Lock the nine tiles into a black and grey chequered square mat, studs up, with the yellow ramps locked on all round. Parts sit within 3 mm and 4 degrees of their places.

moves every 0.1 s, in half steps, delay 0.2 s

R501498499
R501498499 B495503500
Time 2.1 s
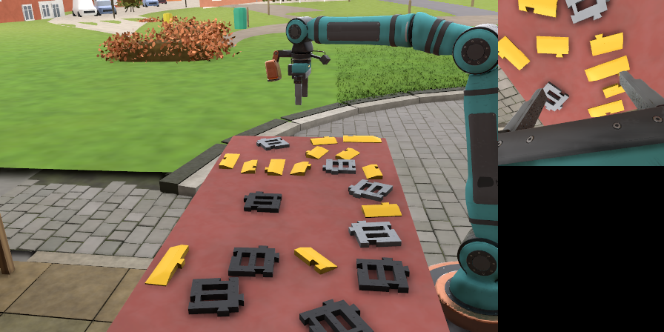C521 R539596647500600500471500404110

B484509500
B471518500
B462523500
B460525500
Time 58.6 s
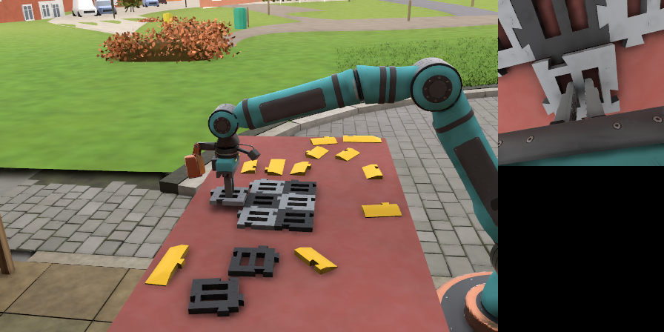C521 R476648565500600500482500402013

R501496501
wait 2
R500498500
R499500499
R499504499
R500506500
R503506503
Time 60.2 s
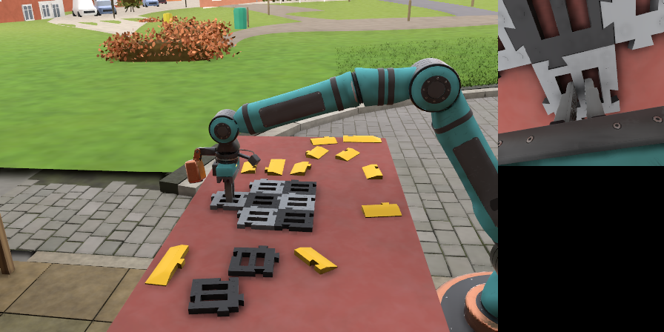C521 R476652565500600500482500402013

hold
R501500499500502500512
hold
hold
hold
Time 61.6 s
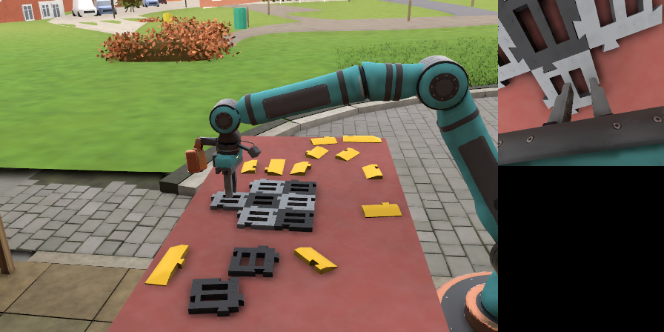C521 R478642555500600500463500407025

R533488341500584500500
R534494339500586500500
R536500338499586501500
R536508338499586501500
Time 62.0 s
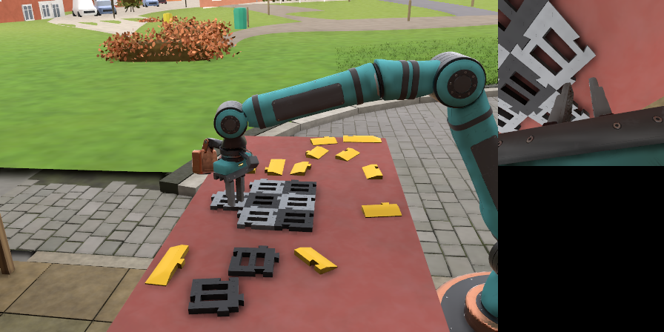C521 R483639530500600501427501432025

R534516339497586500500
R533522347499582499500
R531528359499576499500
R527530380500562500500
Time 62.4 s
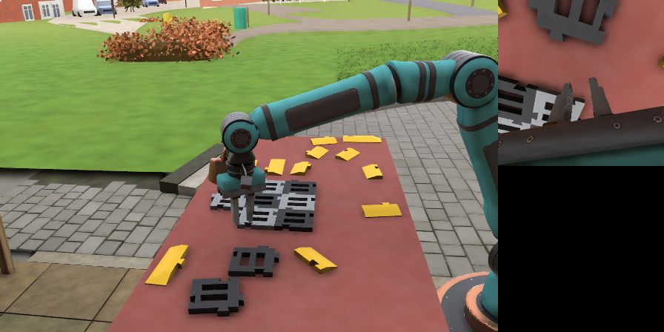C521 R487640507500600501405500468025

R522530410499548501500
R515524441499530501500
R508514470497516500500
R505504487
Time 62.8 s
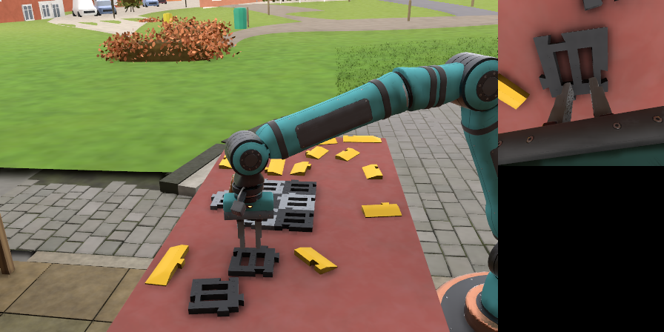C521 R491645487500600501400500505025

hold
R503498500
R503498500500500500500
R501498501
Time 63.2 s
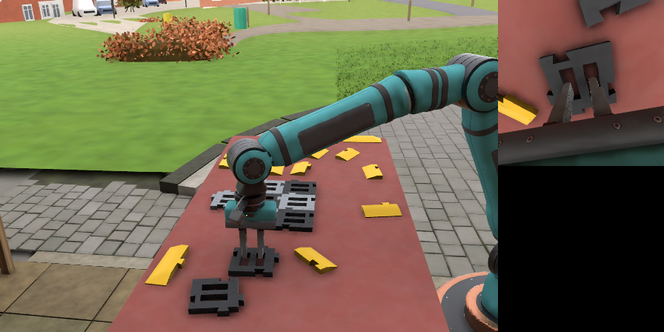C521 R492647483500600500401500512025

R501506501
R500512503
R500520503500502500500
R501522501
R501518501
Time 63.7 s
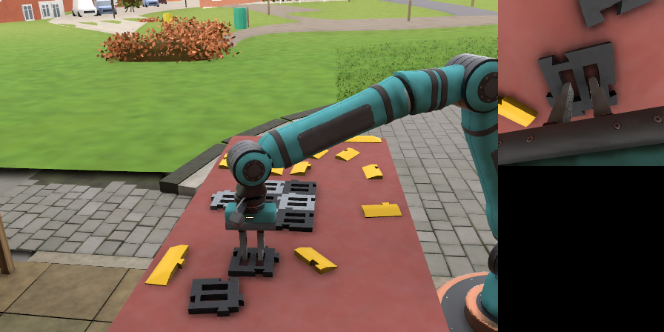C521 R492649483500600500401500512025

R503510500
hold
R503500500
R501498501500500500475
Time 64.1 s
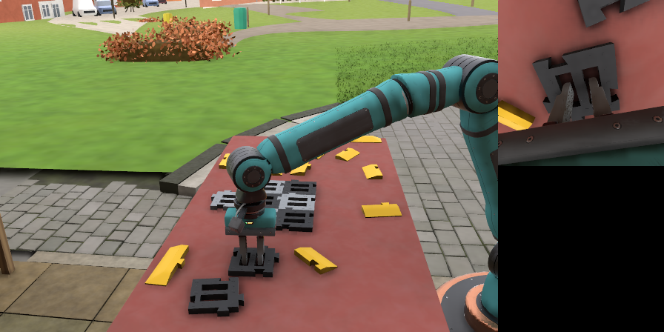C521 R492652483500600500401500513025

R501498501
hold
hold
hold
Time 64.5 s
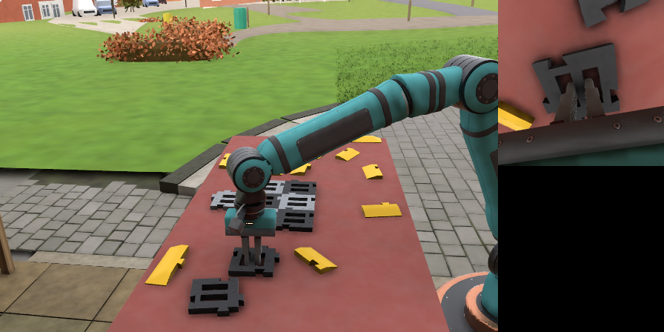C521 R492652483500600500401500513013

hold
R501470501
R501446504500498500500
R497434517500486500500
R489438538500472500500
R479450567500450500500
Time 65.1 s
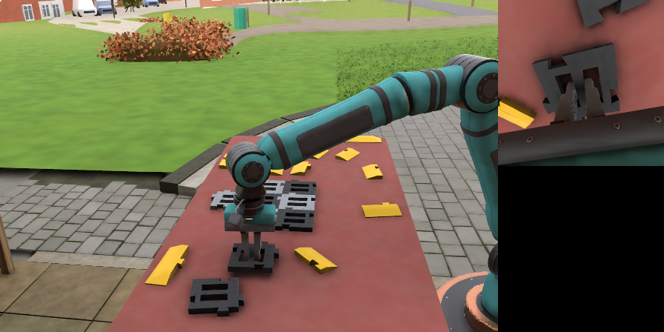C521 R491646483501600500401500511013

R470460593500432500500
R462468614499416501500
R459476625499408501500
R456486633499402501500
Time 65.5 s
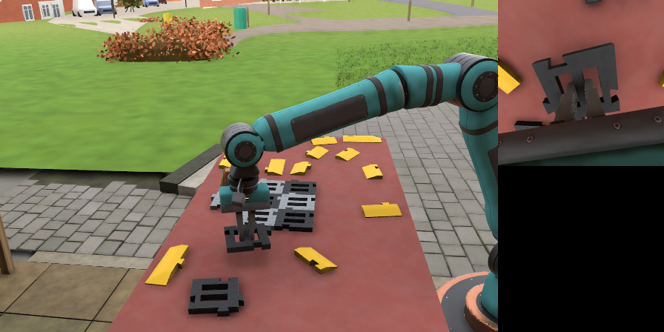C521 R487640496501600500402501478013

R456496636501400501500
R455508638501398501500
R456516633501400501500
R459526625501406501500
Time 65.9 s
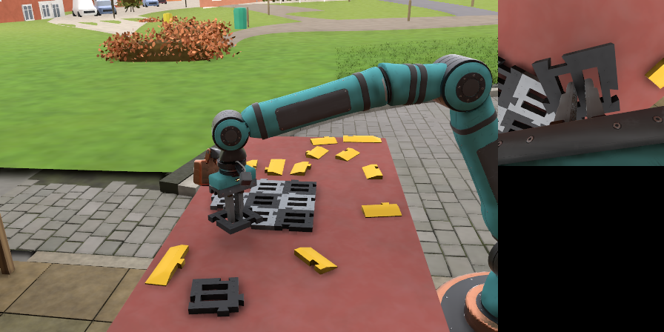C521 R481639514501600500424500436013

R464532612500416500500
R471534589500432500500
R479532565500450500500
R489522538
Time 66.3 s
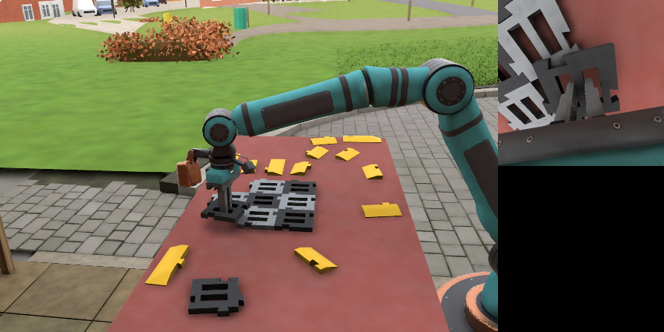C521 R474644536501600500469500405013

R497510520501486501500
hold
hold
hold
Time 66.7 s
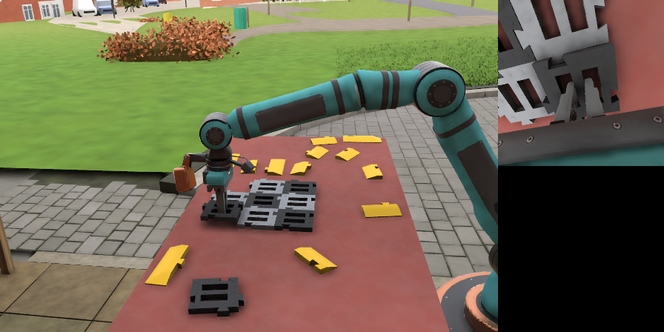C521 R472647540500600500481500402013

hold
R500494500496500504500
R499494499496500507500
R500498500496500507500
R500504500
R503506503
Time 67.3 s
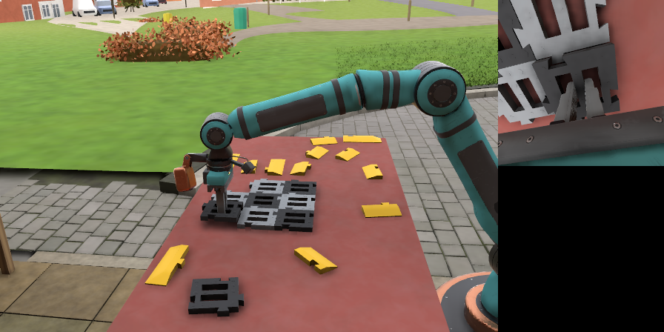C521 R472647540498600499482499402013

R507506504
R507510504501500499500
R503516503503500494500
R500520500
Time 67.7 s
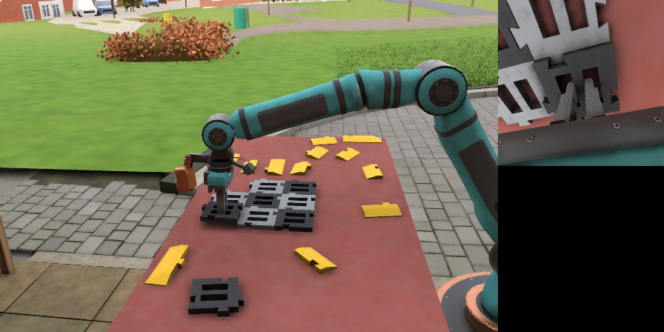C521 R472649540497600499482498402013

R500520500
R501512499501500499500
R503502500
hold
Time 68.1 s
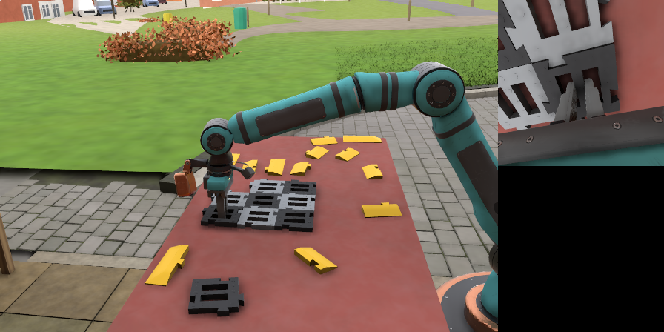C521 R472652540500600500482500402013

R501498501
hold
hold
R503500500500500500512
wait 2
R501496501
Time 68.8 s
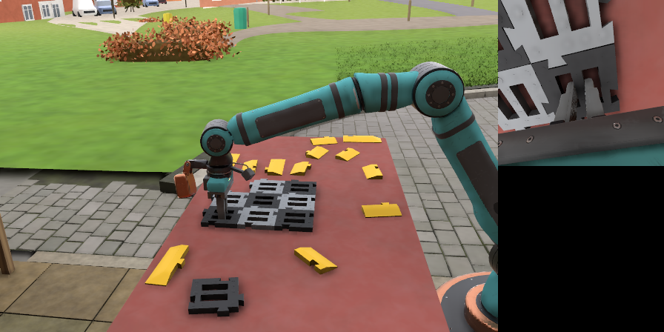C521 R472652540500600500482500402023

R501480501
R501456501
R503442494500492500500
R503444480500478500500
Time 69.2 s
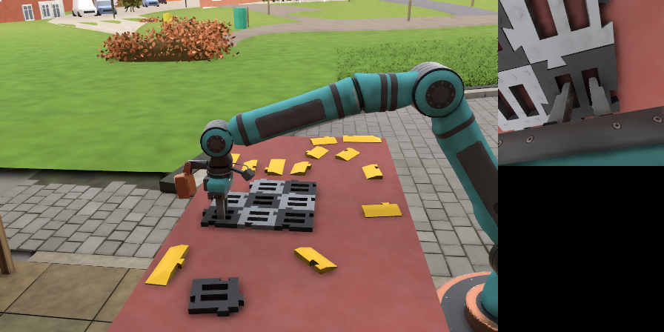C521 R472651540500600500482500402025

R502456459500456500500
R501466438500432500500
R502470421500412500500
R503474408500398500500
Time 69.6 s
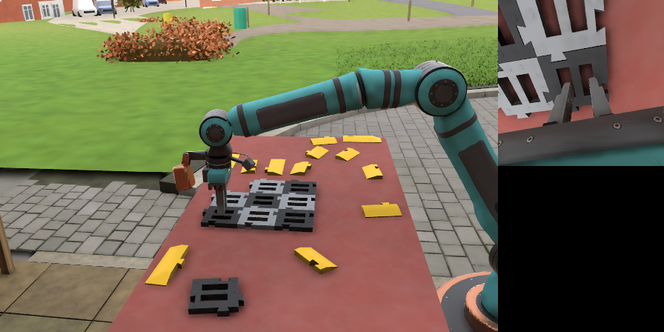C521 R472643536500600500496500400025

R504478400500390500500
R504482397500386500500
R502484395499384499500
R502488395499384499500
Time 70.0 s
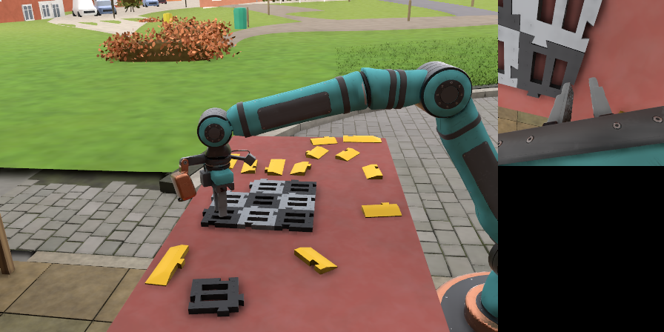C521 R472640524500600501543501410025

R502492395499384499500
R502494395497384500500
R502496395497384500500
R504498397497384500500
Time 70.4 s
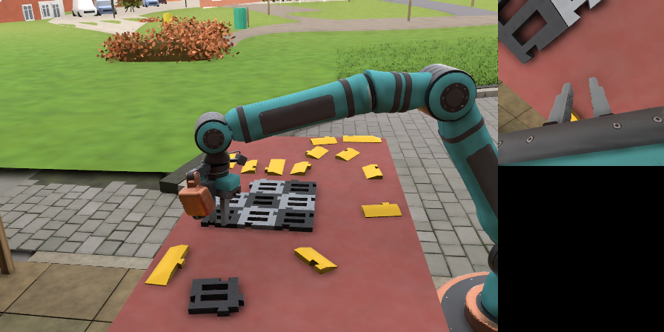C521 R472638505500600501592500461025

R504502394500384500500
R502506395500384500500
R504508394500384500500
R502510395500384500500
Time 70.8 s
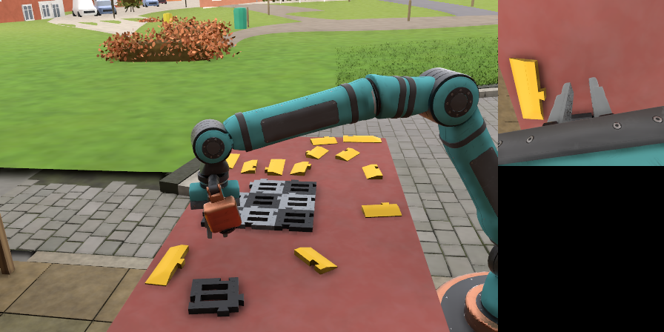C521 R471639490500600500599500517025

R504514397499384499500
R502518395499384499500
R504522400499390499500
R502522407499398501500
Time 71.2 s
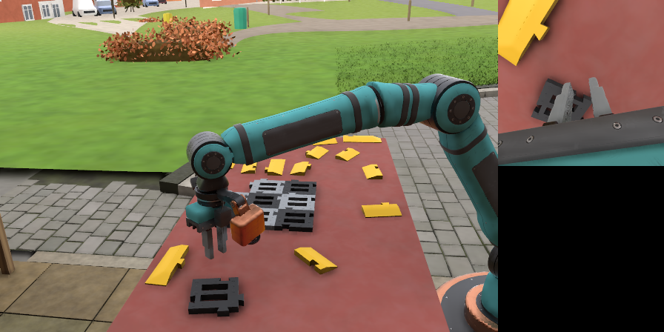C521 R471641471500600500563500578025

R503524422499416501500
R503522442500436500500
R504516463500458500500
R503508480
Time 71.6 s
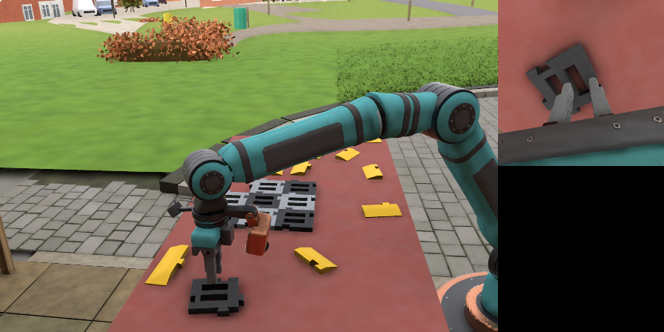C521 R471645458500600500518500598025

hold
hold
hold
hold
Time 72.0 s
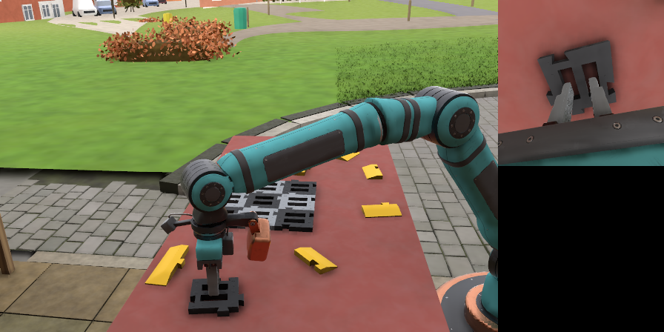C521 R471647453500600500499500600025

R501506501
R501514501
R503522503500498500500
R503524503
R503518503
